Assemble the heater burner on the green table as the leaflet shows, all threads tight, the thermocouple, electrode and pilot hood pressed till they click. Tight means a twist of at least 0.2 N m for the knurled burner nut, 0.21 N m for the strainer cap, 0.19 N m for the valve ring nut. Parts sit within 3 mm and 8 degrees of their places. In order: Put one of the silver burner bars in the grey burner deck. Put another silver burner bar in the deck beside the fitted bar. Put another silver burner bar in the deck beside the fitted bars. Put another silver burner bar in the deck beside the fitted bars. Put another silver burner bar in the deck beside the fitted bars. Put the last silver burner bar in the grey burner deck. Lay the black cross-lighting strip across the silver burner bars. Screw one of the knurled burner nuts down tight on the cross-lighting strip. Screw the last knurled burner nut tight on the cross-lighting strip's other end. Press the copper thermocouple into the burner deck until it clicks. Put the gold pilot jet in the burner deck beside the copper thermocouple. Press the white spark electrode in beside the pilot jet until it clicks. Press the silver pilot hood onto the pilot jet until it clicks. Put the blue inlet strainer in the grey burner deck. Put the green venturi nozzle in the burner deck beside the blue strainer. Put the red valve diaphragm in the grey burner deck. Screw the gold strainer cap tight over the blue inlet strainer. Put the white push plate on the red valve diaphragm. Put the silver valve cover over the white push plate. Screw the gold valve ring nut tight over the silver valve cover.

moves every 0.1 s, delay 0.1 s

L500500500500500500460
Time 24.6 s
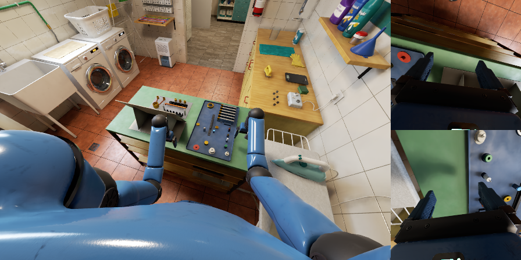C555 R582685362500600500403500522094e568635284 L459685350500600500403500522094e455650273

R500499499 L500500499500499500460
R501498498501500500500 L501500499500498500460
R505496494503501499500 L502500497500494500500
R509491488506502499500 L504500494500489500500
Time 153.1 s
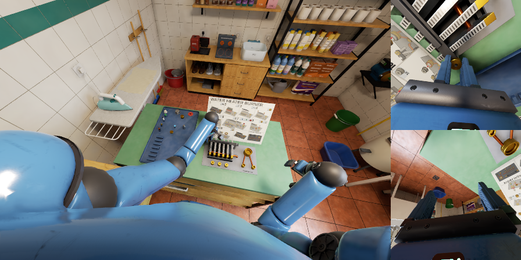C555 R624654297530590531429500571094e563652236 L525692363500600500409500459023e481638296

L500500499500558500500
L500500499500558500500
L500500499500558500500
L500500499500558500500
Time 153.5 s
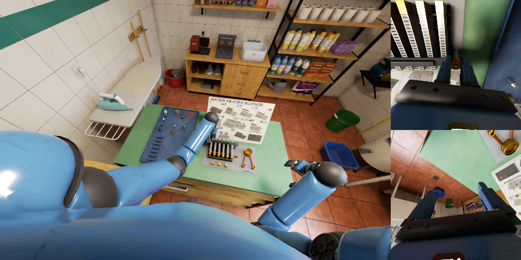C555 R624654297530590531429500571094e563652236 L525692363500600500406500535023e481638296

L500500499500558500500
L500500499500558500500
L500500499500558500500
L500500499500558500500
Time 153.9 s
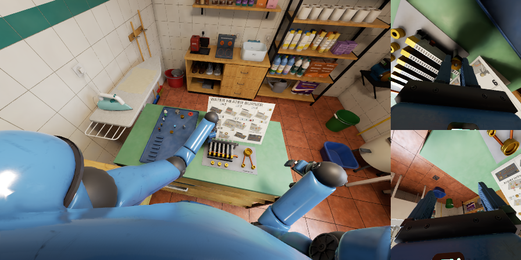C555 R624654297530590531429500571094e563652236 L525693363500600500478500597023e480638296

L500500499500558500500
L500500499500555500500
L500500499500548500500
L500500499500533500500
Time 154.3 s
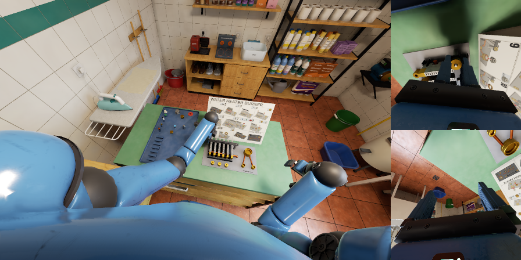C555 R624654297530590531429500571094e563652236 L525693363500600500559500581024e480638296

L500500499500515500500
hold
hold
L500500499500508500500
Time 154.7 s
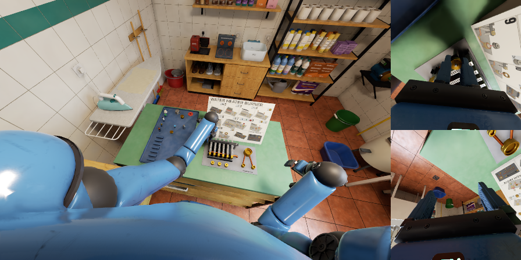C555 R624654297530590531429499571094e563652236 L525693363500600500580500560024e480638296

L500500499500515500500
L500500499500518500500
L500500499500517500500
L500500499500511500500
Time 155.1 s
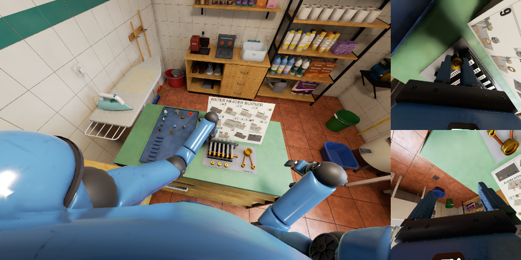C555 R624654297530590531429499571094e563652236 L525693363500600500589500546024e480638296

hold
hold
L500500500500501500514
hold
